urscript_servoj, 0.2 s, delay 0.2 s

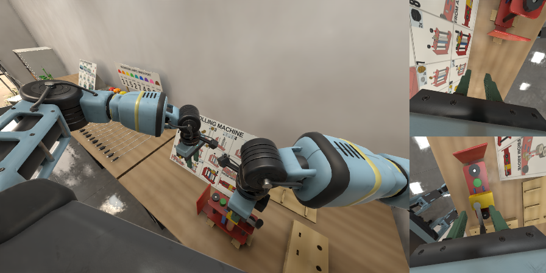R joints 100 18 -87 121 -94 92 31, 318 -19 209, 1 2 -100, 95 -32 0, 50. L joints 114 39 -110 106 -87 75 -42, 457 183 173, 0 0 -100, -95 30 0, 30. Torso joints 486. Base. Camera 135 27 617, 72 24 -65, 31 -95 0
servoj([1.7474, 0.3207, -1.5243, 2.1167, -1.6437, 1.6141, 0.5426]) # right
rq_move(140) # right
servoj([1.9911, 0.6803, -1.9141, 1.8455, -1.5177, 1.3046, -0.7400]) # left
rq_move(184) # left
set_torso([0.486])
set_base([0.000, 0.000, 0.0000])

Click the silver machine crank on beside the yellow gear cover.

servoj([1.8729, 0.3790, -1.4149, 2.1721, -1.4507, 1.6846, 0.5529]) # right
servoj([1.9955, 0.6817, -1.9123, 1.8476, -1.5169, 1.3069, -0.7392]) # left
set_torso([0.485])
set_base([0.000, 0.000, 0.0002])
